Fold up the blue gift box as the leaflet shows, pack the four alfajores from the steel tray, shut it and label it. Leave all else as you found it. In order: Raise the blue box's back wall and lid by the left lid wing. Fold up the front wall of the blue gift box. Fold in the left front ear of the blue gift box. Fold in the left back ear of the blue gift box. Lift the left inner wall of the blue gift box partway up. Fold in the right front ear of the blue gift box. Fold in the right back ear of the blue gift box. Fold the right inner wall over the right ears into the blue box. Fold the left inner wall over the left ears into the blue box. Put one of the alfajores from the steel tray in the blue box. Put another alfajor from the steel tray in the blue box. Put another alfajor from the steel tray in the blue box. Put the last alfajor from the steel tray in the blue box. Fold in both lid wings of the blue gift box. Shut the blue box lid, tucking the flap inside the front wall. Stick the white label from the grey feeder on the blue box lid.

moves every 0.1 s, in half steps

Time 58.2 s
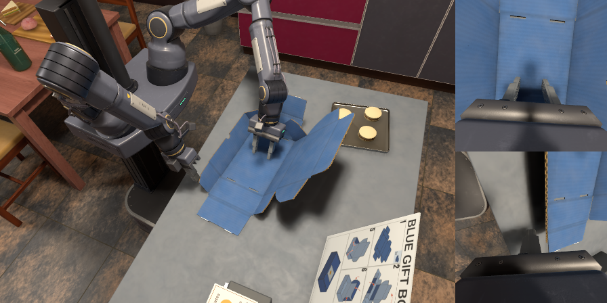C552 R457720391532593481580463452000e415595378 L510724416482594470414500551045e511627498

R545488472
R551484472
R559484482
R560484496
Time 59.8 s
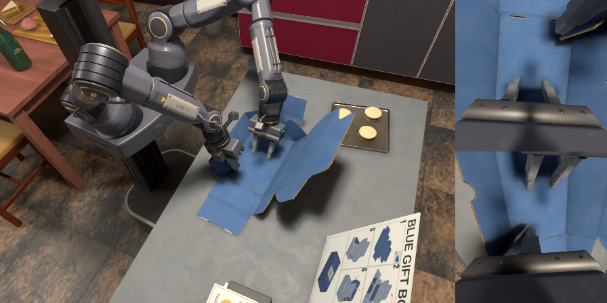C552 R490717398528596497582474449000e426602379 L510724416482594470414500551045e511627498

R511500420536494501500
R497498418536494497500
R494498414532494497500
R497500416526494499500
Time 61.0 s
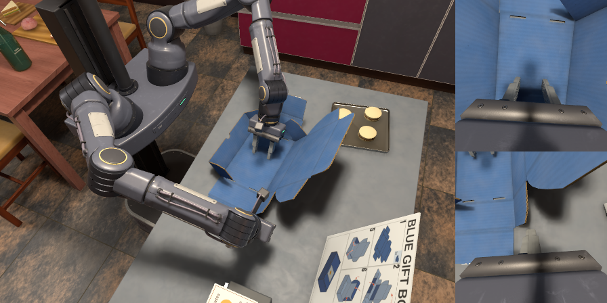C552 R507720352526586545586500450000e422648354 L510724416482594470414500551045e511626498

R537498536515502487500
R509492532506502490500
R487486531498504488500
R469482531491506486500e427460469
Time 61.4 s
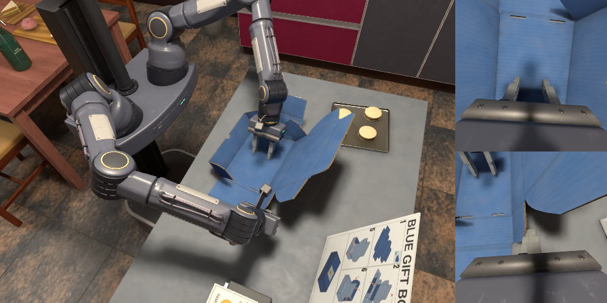C552 R511719358533580550586498448000e419648352 L510724416482594470414500551045e511626498

R461484530485506487500
R461490530480506491500
R473496523486504495500
R490498512494502500500
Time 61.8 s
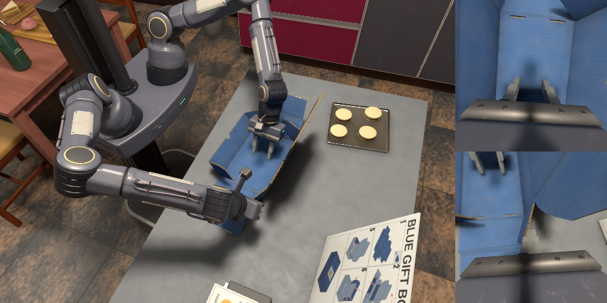C552 R504716364542582539582484446000e407638349 L510724416482594470414500551045e511627498

hold
hold
hold
R483498521490502502500
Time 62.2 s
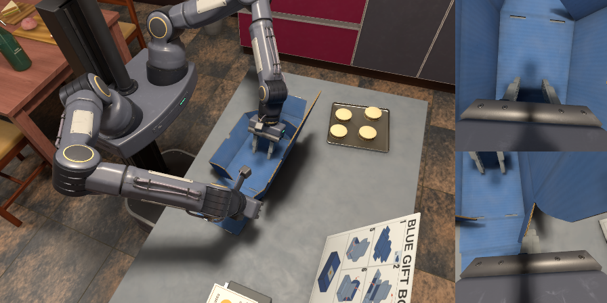C552 R503716365542583538582484445000e407637349 L510724416482594470414500551045e511627498

R466496541482502505500
R468496553478502511500
R478496555475502515500
R494496556479502517500
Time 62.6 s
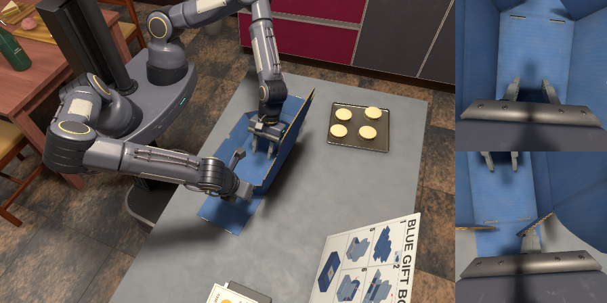C552 R497715375536590523582480447000e410621356 L510724416482594470414500551045e511627498

R508498556485502517500
R520498555491500516500
R530498553496498512500
R545500536
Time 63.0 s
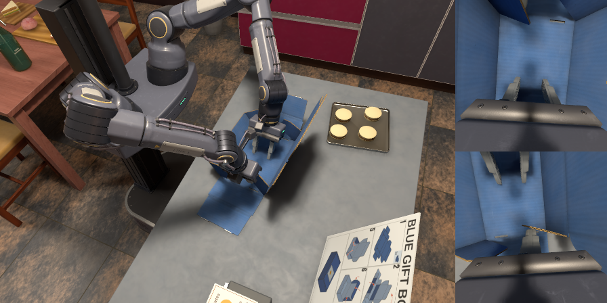C552 R501715387526595515584485448000e422615365 L510724416482594470414500551045e511627498

R557502522500500502500
R543506520504500502500
R519506529508498504500
R484508543516496509500
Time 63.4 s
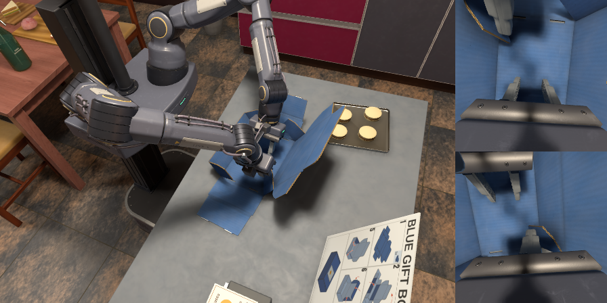C552 R510716392523596518585489448000e430620368 L510724416482594470414500551045e511626498

R458502552522498511500
R455482534516504511500
R468454507504512510500e474468499
R473432485495522514500
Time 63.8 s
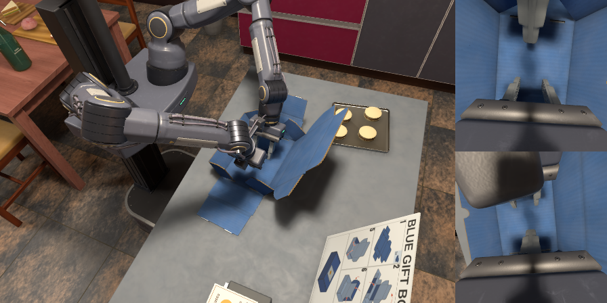C552 R502712399516595527583501445000e427617366 L510724416482594470414500551045e511626498

R471422471493530516500
R469440463493532514500
R466464453493534514500
R460478442496534512500
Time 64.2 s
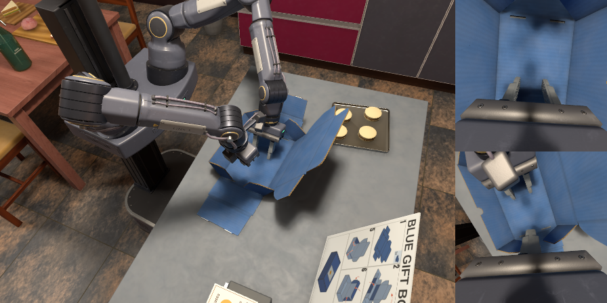C552 R496700392512597519570505429000e420606370 L510724416482594470414500551045e511627498

R460486440498534510534
R464494444500534510500
R468498449500536510500
R472502453500536508500
